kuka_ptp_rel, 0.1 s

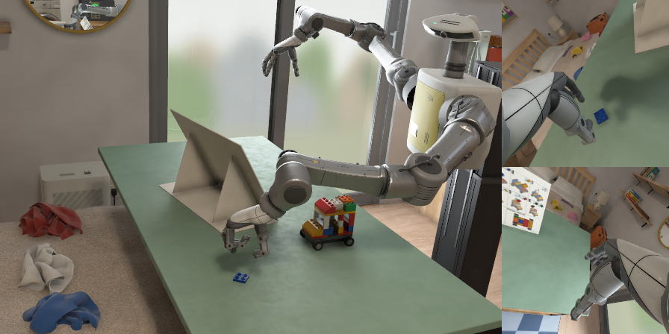R joints 62 105 -44 103 -82 69 -158, 510 -438 327, 0 0 -100, 100 0 0, 104, tips 9 -10 133, 25 112 135, 6 113 135, -11 113 131. L joints 53 58 -34 56 84 -64 -27, 749 538 75, 0 0 -100, -90 43 0, 25, tips 15 -22 122, 17 -80 123, 6 -47 80, -11 -44 71. Torso joints 638. Base. Camera 918 1754 749, -13 -93 -34, -99 12 6

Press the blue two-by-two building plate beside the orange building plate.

L: PTP_REL {A1 -0.60, A2 -0.90, A3 0.11, A4 -0.91, A5 -0.07, A6 1.00, A7 -0.84}
L: GRIP(25.4)
